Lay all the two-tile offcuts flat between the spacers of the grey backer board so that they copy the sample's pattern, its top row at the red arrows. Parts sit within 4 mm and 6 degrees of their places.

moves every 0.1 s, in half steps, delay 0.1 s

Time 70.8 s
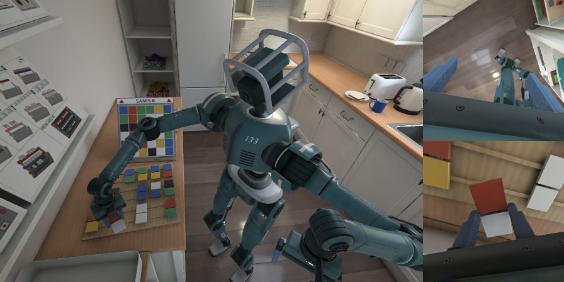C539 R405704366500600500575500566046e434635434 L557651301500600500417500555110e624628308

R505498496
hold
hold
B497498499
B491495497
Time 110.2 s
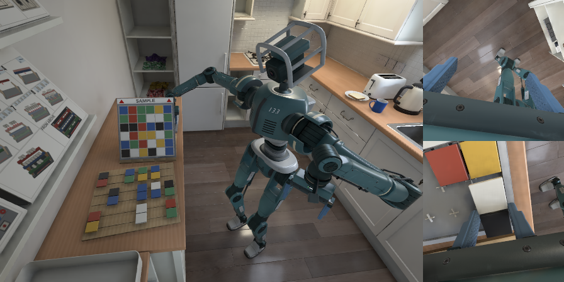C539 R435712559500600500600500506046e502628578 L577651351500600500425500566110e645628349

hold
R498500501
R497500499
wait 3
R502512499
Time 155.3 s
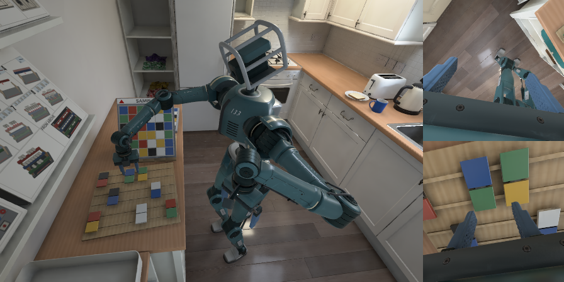C539 R399705435501600500597499525057e441631494 L523651345500600500434500575110e590628334

R475528529501506502500
R485518519
R492508509500502500500
R497502503
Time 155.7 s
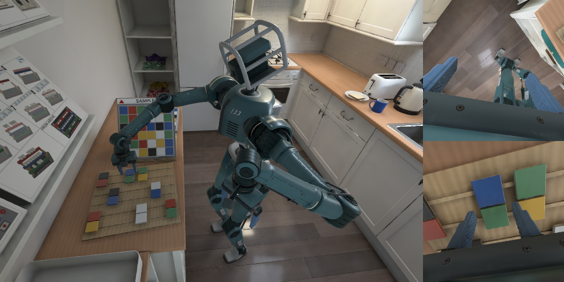C539 R394711440500600500598500522057e442636494 L523651345500600500434500575110e590628334

R500500500
hold
R500502500
R500516500
R501528497
R501526497
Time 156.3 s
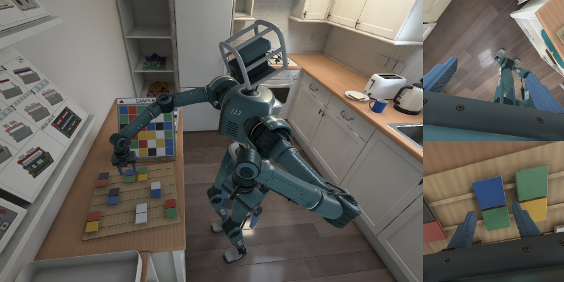C539 R394712440500600500598500522057e442637493 L523651345500600500434500575110e590628334

R499516498
hold
hold
R500498500498500501481
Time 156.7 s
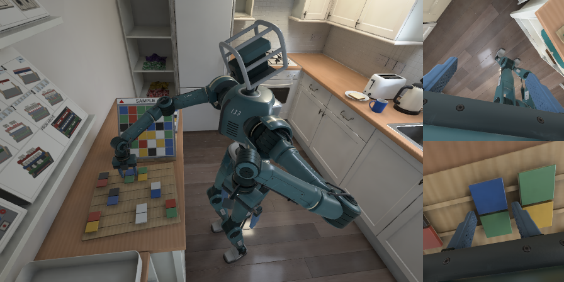C539 R394716440500600500598500521057e443639492 L523651345500600500434500575110e590628334

hold
hold
hold
hold
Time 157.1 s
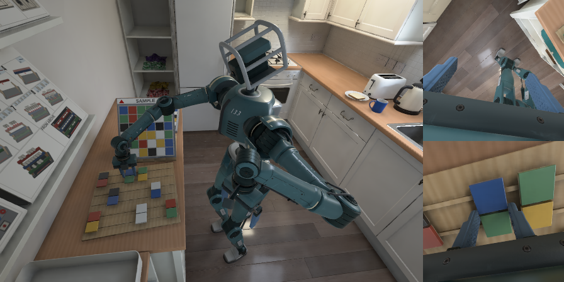C539 R394716440500600499598500522046e443639493 L523651345500600500434500575110e590628334

hold
R500488500
R501476497
R508468487500498500500
R519466473500496500490
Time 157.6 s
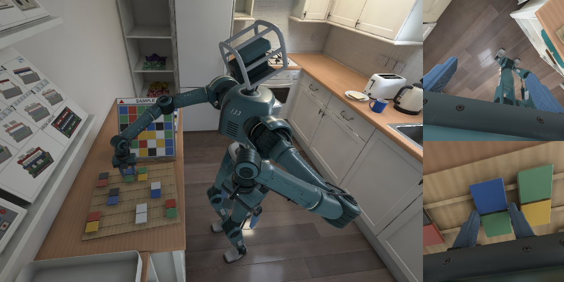C539 R394713439500600500598500522046e442638493 L523651345500600500434500575110e590628334

R532454461500492500500
R545442456500490500500
R554424464500488500500
R556410478500486500500
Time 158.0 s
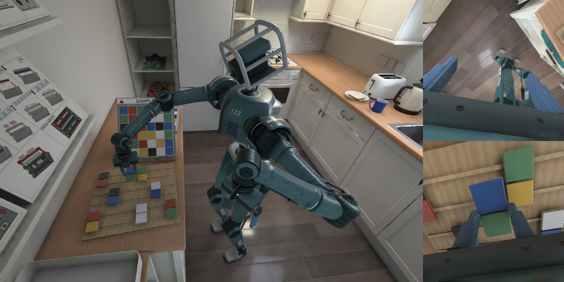C539 R401704432500600500596500527046e442632493 L523651345500600500434500575110e590628334

R546400498500488500500
R534396515499488498500
R519394528499488498500
R504392534502488499500
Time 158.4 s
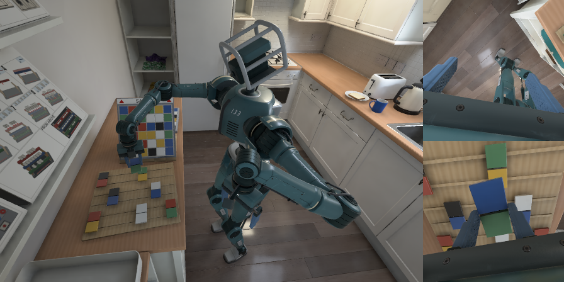C539 R411683431499600500593501536046e440619500 L523651345500600500434500575110e590628334

R496394541502488499500
R492396547499488498500
R490400555499490498500
R488406561500490500500
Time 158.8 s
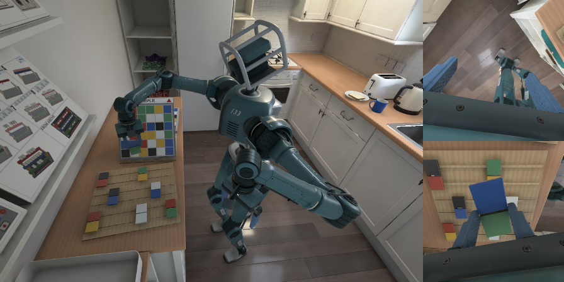C539 R411661439500600500590500544046e441608509 L523651345500600500434500575110e590628334

R486414569500490500500
R485420578502488499500
R486432588502488499500
R486444597500488500500
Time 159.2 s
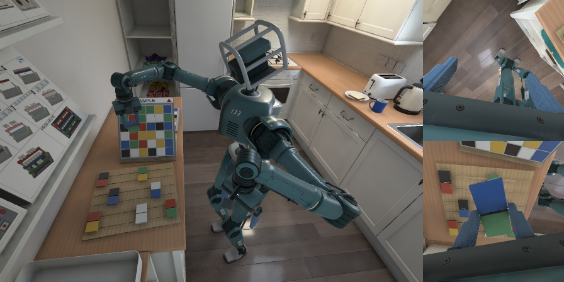C539 R409642454500600500586500551046e443601519 L523651345500600500434500575110e590628334

R488454602500488500500
R489460606502488499500
R489468606502490499500e527494567
R489472604500490500500e532486563
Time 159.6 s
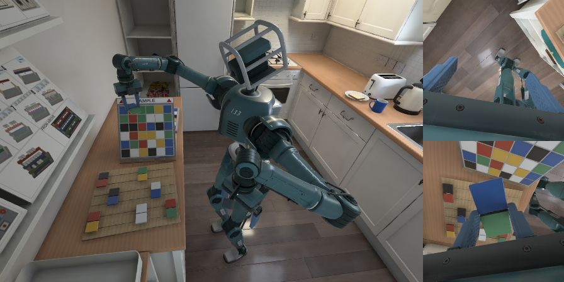C539 R406631476500600500581500559046e447599534 L523651345500600500434500575110e590628334

R490478595500490500500e530488556
R494482580502492499500e526492542
R496488554502494499500e519492528
R496492533e513492515
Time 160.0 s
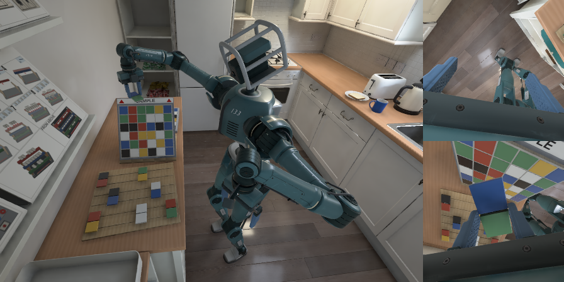C539 R404626496500600500577500564046e454597546 L523651345500600500434500575110e590628334

R498496515
hold
hold
hold
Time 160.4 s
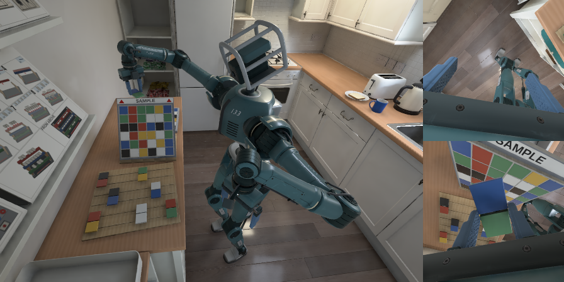C539 R404625501500600500576500565046e455596549 L523651345500600500434500575110e590628334

B499499501
B498495502
B496489504
B494482507
B492477510
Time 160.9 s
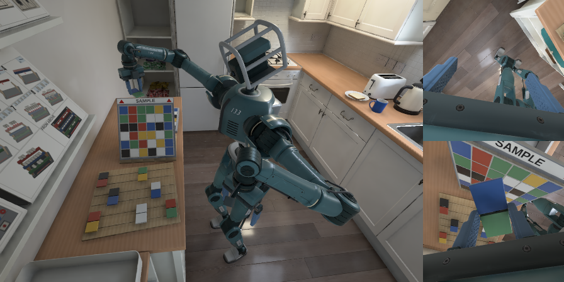C539 R403625503500600500575500566046e455596550 L524651347500600500433500575110e591628336

B490473512
B489469513
B488466514
R499500503 B488465514
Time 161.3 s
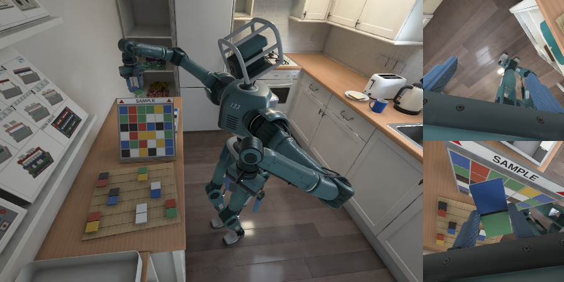C539 R402625510500600500573500569046e451596559 L528651360500600500431500572110e595628350

B488464515
B488464515
B488466514
B488468513
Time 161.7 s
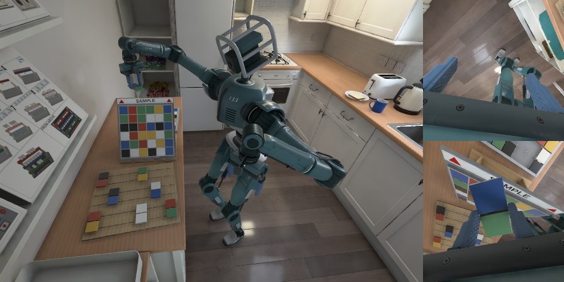C539 R398625520500600500570500572046e446596571 L531651375500600500427500569110e599628368

B490472512
B492476510
B493481508
B495486506
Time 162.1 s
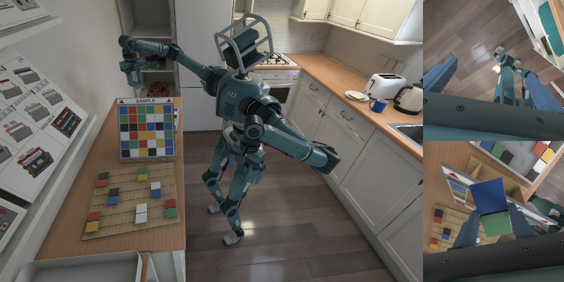C539 R396625528500600500567500574046e442596580 L534651387500600500425500566110e602628383

B497492504
hold
hold
hold
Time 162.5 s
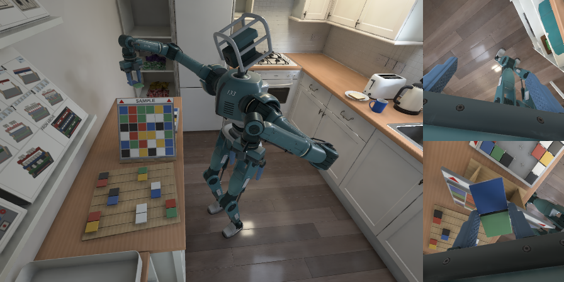C539 R395625529500600500566500575046e440596583 L535651390500600500425500566110e603628388

hold
hold
R497506516500496500500
R494514533500490500500
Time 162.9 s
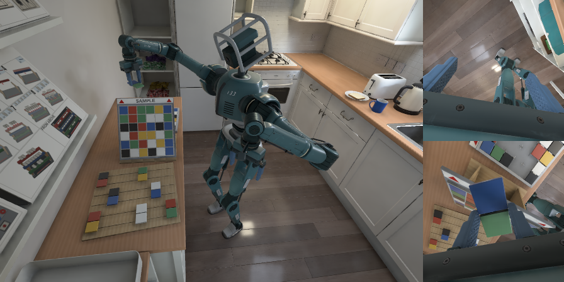C539 R395626530500600500566500575046e440596583 L535651390500600500425500566110e603628388

R489526558500484500500
R483536579500480500500
R478552597500474500500
R477566606500468500500
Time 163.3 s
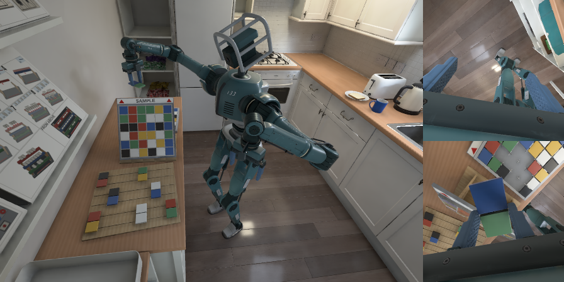C539 R392632543500600500556500583046e442601591 L535651390500600500425500566110e602628388

R477578606500468500500
R477586601500470500500
R477594595502470499500
R479598593502472499500
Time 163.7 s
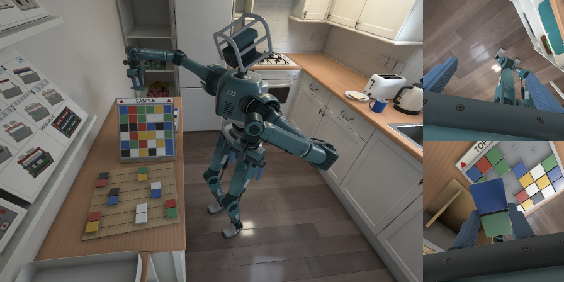C539 R387650566501600500535500594046e448611603 L535651390500600500425500566110e603628388

R480602588501474502500
R481602586499476503500
R482604583500478500500
R482606581500480500500e506516505
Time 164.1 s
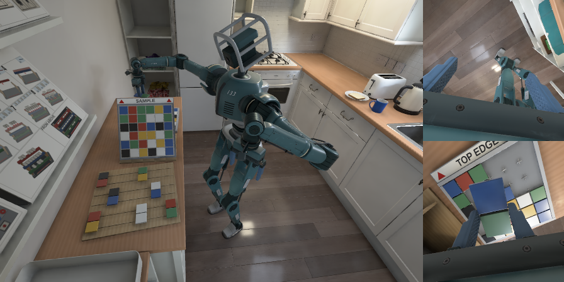C539 R382672584500600500516500599046e452619610 L535651390500600500425500566110e603628388

R481608579500482500500e495516497
R480604577501482502500e486518488
R484598570501484502500e478520482
R485584559501486502500
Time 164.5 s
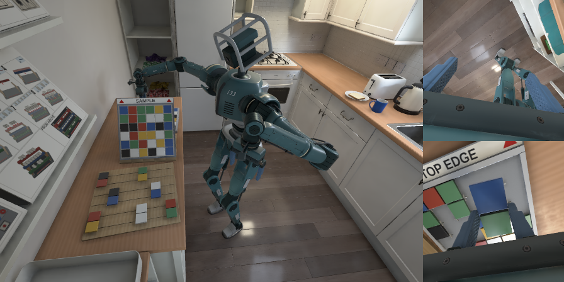C539 R378696602501600500503500600046e451623609 L535651390500600500425500566110e603628388

R488568548500490500500
R491552537500492500500
R493536523
R496522514501496502500
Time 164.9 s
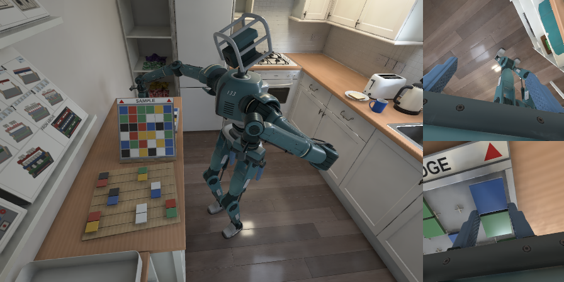C539 R376709611501600500495500600046e446629604 L535651390500600500425500566110e603628388

R498510507
hold
hold
R499512498
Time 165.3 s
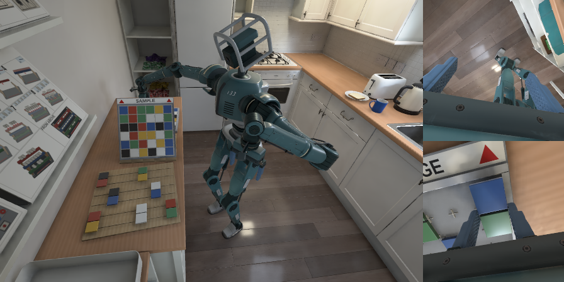C539 R375712613500600500494500600046e445631602 L535651390500600500425500566110e602628388

R499524498
R497524499
R498514501
R500506500
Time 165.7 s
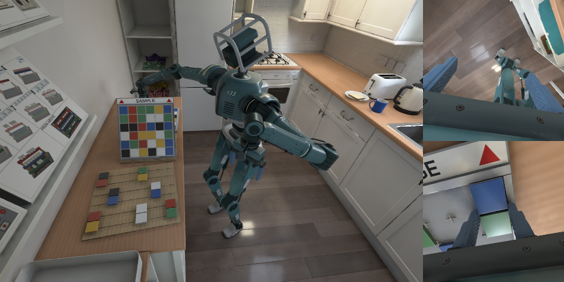C539 R375716613500600501494499600046e444633600 L535651390500600500425500566110e602628388

R500502500498500501511
hold
hold
hold
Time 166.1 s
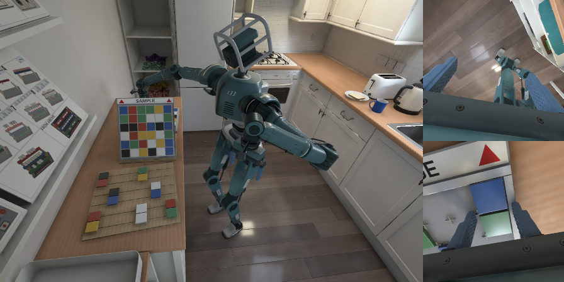C539 R375716613499600500494500600057e444634600 L535651390500600500425500566110e602628388

R502500499
hold
R500500500
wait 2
R500488500
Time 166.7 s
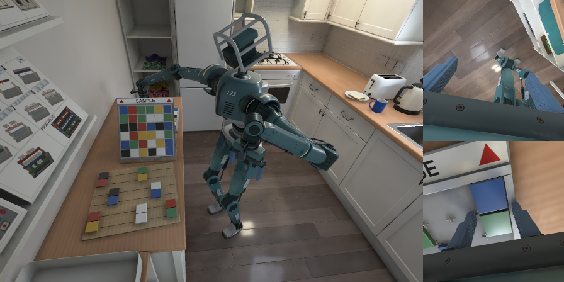C539 R375716612500600500494500600057e444634600 L535651390500600500425500566110e602628388

R499474498
R503462484500496500500
R507454470500492500500
R513438454500488500500
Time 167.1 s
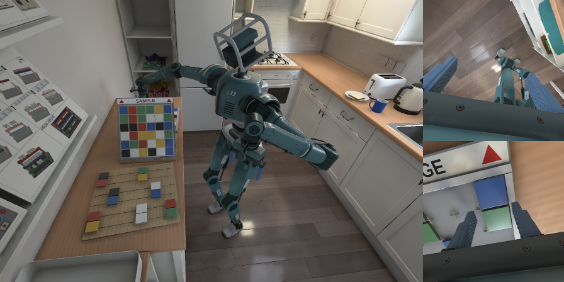C539 R375711611500600500493500600057e445630603 L535651390500600500425500566110e602628388

R517424440500486500500
R520410429500482500500
R522402424499480498500
R523400421499478498500
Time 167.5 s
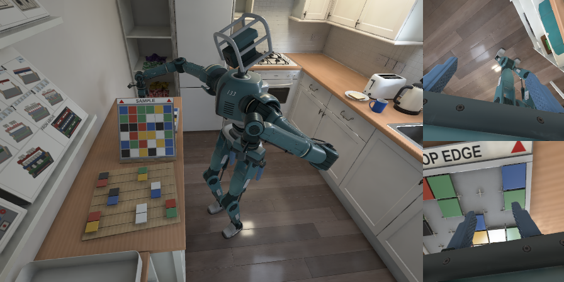C539 R379696599499600500482500598057e452624610 L535651390500600500425500566110e602628388

R525402421499476498500
R529400420499476498500
R531402419499474498500e496474493
R534402420499472498500
